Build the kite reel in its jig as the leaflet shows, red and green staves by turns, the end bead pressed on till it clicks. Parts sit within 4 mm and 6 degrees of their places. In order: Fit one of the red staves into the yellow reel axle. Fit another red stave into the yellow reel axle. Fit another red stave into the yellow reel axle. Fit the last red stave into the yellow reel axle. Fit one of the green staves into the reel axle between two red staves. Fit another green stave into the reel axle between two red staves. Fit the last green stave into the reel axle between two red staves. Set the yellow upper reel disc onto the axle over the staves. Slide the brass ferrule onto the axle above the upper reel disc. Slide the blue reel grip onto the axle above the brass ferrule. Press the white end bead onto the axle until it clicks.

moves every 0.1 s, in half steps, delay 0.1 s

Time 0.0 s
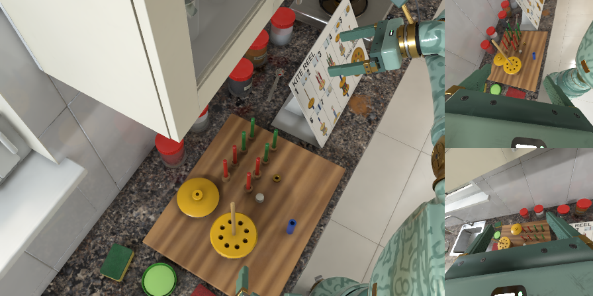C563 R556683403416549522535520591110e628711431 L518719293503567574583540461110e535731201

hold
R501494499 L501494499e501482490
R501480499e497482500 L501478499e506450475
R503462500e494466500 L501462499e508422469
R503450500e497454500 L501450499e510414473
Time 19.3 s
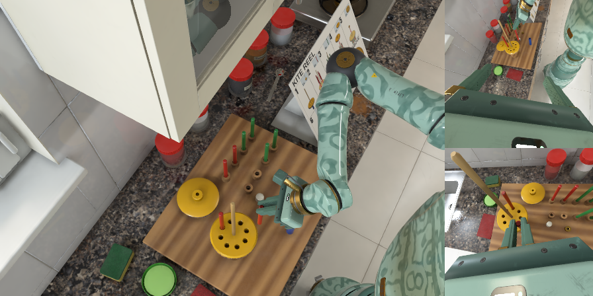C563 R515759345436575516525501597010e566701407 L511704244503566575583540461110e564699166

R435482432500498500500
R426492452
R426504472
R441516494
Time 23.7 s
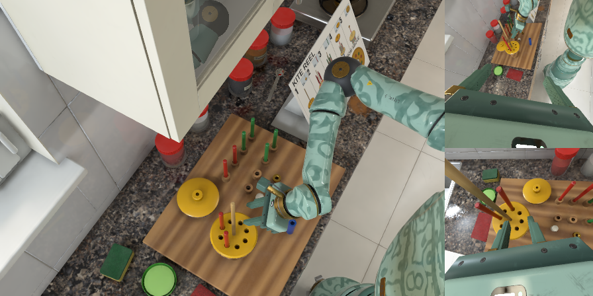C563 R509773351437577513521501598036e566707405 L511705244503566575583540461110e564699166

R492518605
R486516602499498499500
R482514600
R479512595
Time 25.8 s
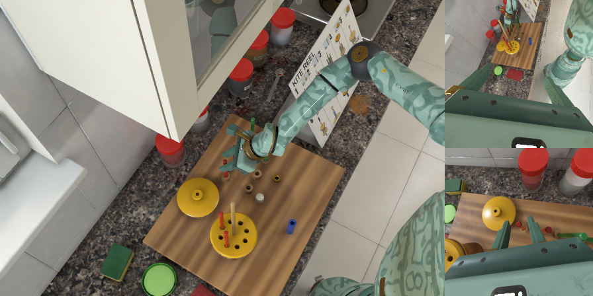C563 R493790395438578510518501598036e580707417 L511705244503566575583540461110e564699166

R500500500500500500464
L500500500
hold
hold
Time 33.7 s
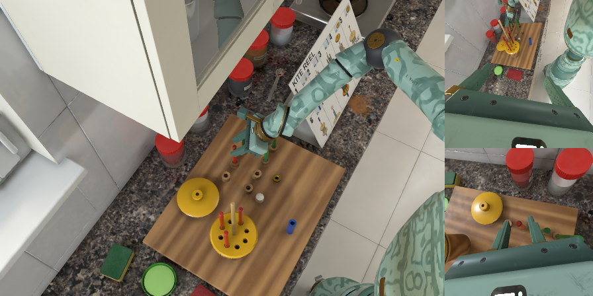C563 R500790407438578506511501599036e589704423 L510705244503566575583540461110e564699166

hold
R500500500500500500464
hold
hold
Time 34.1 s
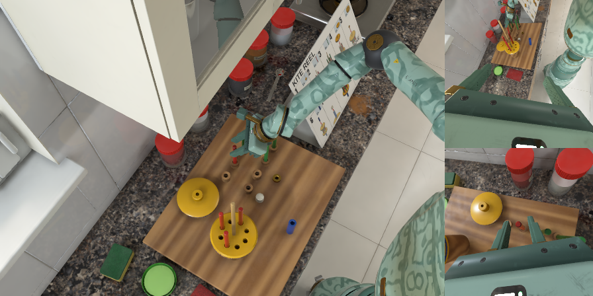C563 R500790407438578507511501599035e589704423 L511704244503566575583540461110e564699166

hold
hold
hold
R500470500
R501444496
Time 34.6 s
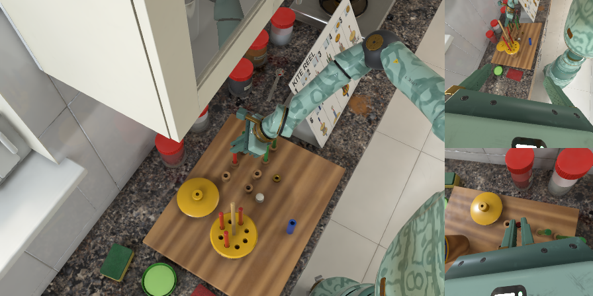C563 R500790407438578506511501599010e588704423 L511705244503566575583540461110e564699166

R501442479
R503456455
R506458432500498500500
R513452419
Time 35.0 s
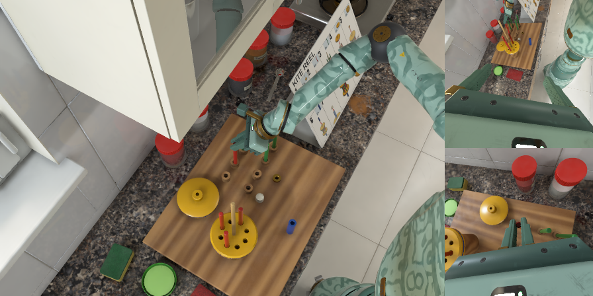C563 R500780402438578506511501599010e590699424 L511704244503566575583540461110e564699166

R523448412500498500500
R527450411500498500500
R528454409500496500500
R527456411500496500500
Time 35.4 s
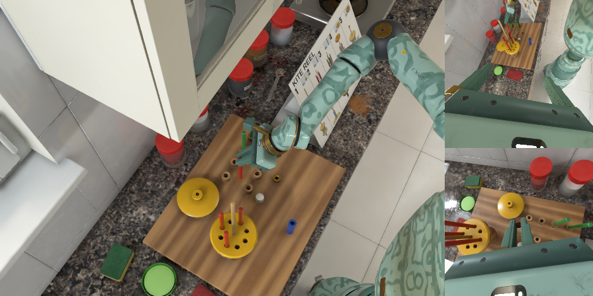C563 R504769384438578506510501599010e589697423 L511705244503566575583540461110e564699166

R525460407500494500500e462480482
R523466404500494500500
R515474400500492500500
R507482400499492499500
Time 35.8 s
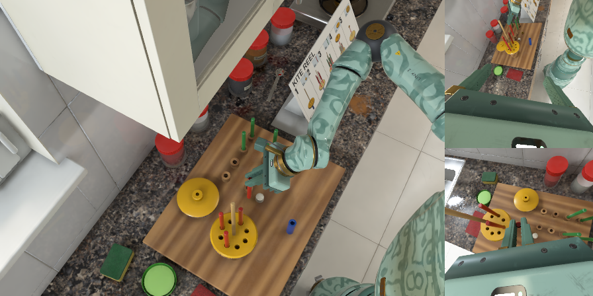C563 R510761365437578503506501600010e581694419 L511704244503566575583540461110e564699166

R497492407499492499500
R490500414500494500500
R484506431500494500500
R483508449500496500500
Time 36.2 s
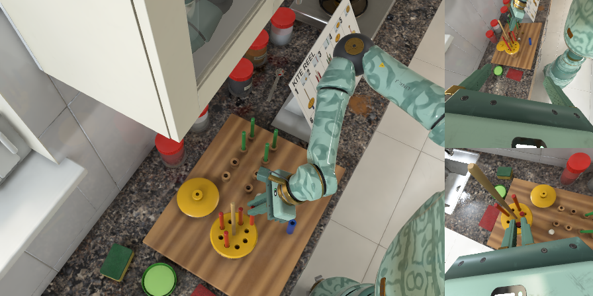C563 R510759344438578500501501600010e567693409 L511705244503566575583540461110e564699166

R484510470
R487510484
R494506494
hold
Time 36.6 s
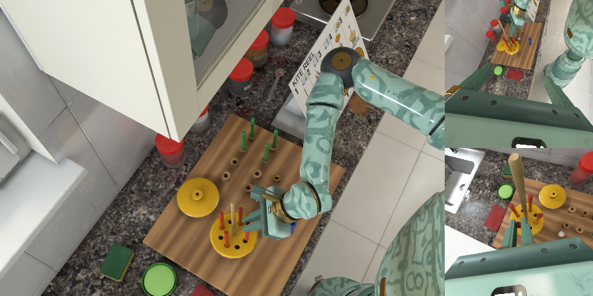C563 R506761337438578499499501600010e561695402 L511705244503566575583540461110e564699166

hold
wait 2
R500504500
R497510500
R499514499
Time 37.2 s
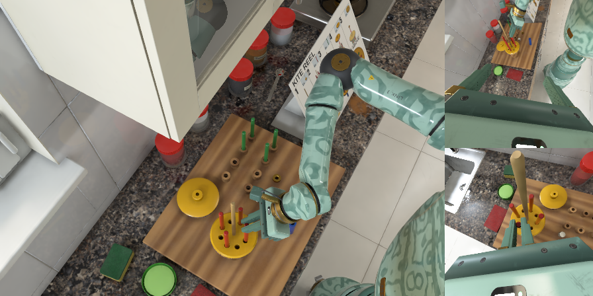C563 R506762337438578499499501600010e561695402 L511705244503566575583540461110e564699166

R500514500
R503518500
R503522500
R503516500
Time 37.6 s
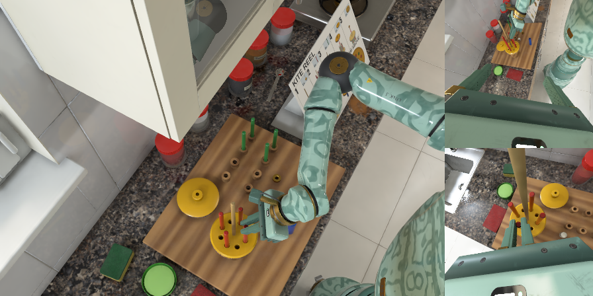C563 R506765336438578499499501600010e561698401 L511705244503566575583540461110e564699166

R500506500
hold
hold
R501500501500500500510
R501500501500498500508
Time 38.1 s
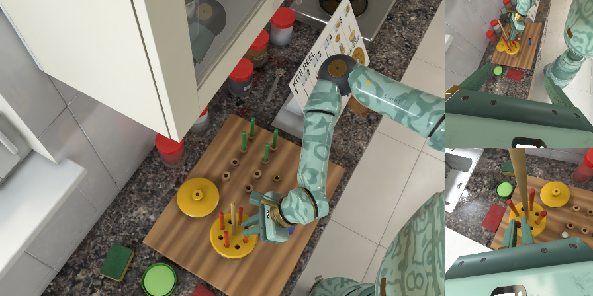C563 R506767336438578499499501600010e561699401 L511705244503566575583540461110e564699166

hold
hold
hold
hold
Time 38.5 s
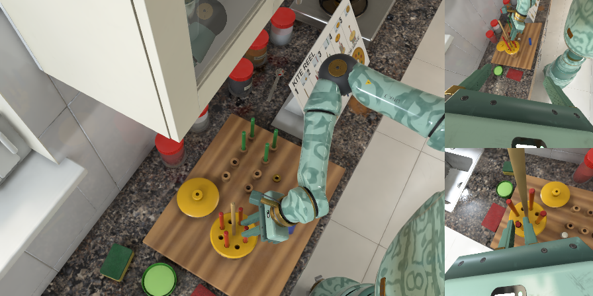C563 R506768337438578499498501600018e561699401 L511705244503566575583540461110e564699166

R506486500
R514472503
R527470521
R537480542500502500518
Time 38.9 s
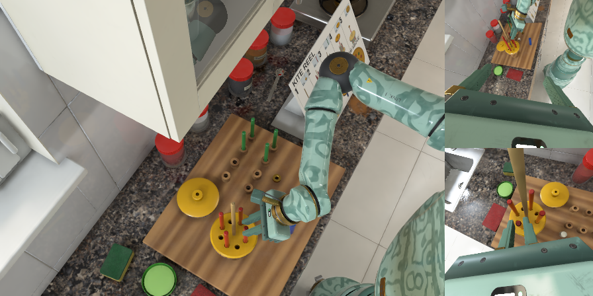C563 R507765337438578498498501600018e562697402 L511705244503566575583540461110e564699166

R545494571
R547504592500504500500
R543516605500506500500
R537526605500510500500
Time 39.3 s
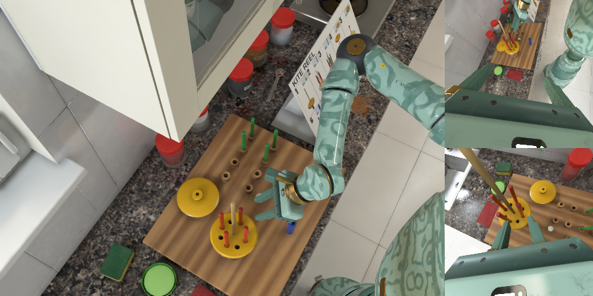C563 R516763351438578499500501600036e574696415 L511705244503566575583540461110e564699166

R531534605500514500500
R527538606500518500500
R526538607499522499500e575502527
R527538609500526497500
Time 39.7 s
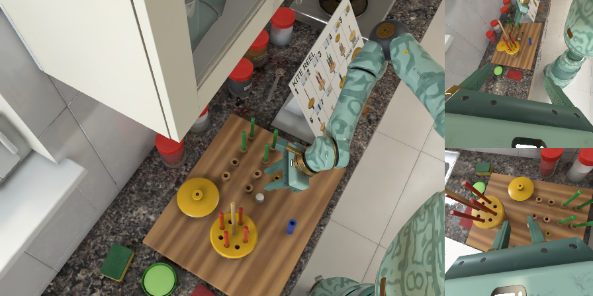C563 R523769373438578505509501600036e594699426 L511705244503566575583540461110e564699166

R527534603501528499500
R528530596501528499500
R526522582500524500500
R521516564500518500500
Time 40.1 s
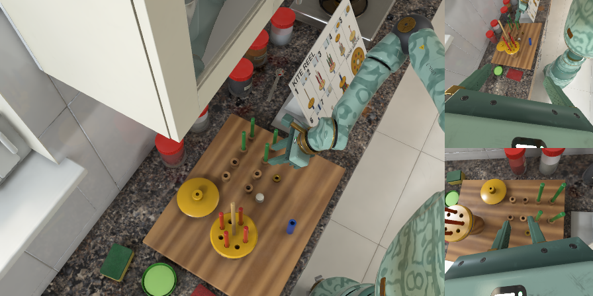C563 R528777395441579517528501596036e607699429 L511705244503566575583540461110e564699166

R514514542500512500500
R506512525
R500506511501502499500
hold
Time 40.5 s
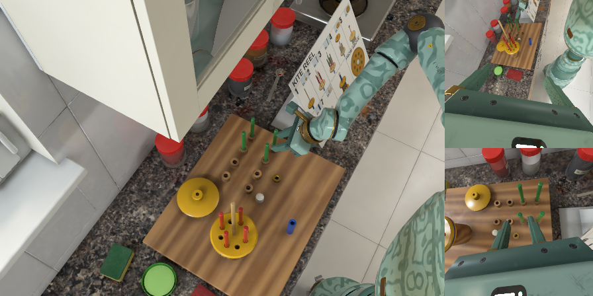C563 R531780406442579522537502593036e612699430 L511705244503566575583540461110e564699166

R500498500
hold
hold
hold
R483524506
